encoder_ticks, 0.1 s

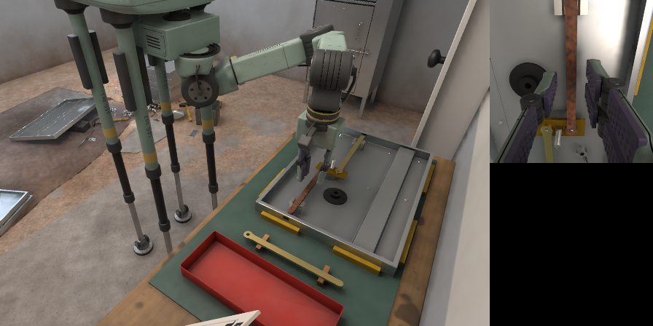R joints -46 107 75 108 69 98 20, 663 -88 885, 1 0 -100, -100 -7 -1, 30. Torso joints 533. Base. Camera 882 -623 1346, -48 63 -61, 79 62 1
1523,3266,2900,3279,2835,3165,2276,30,533,0,0,2048

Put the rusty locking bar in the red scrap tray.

1524,3265,2902,3280,2837,3164,2275,30,533,0,0,2048
